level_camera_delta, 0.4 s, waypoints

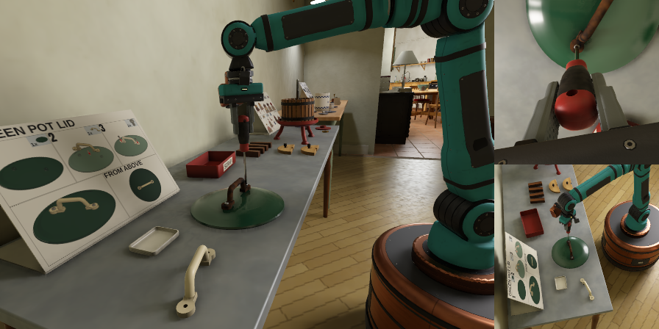R -17 114 733, 0 100 0, -93 0 -37, 31. Camera 319, -1 28 96, 100 5 0

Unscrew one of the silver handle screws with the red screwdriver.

R502503502500392500490
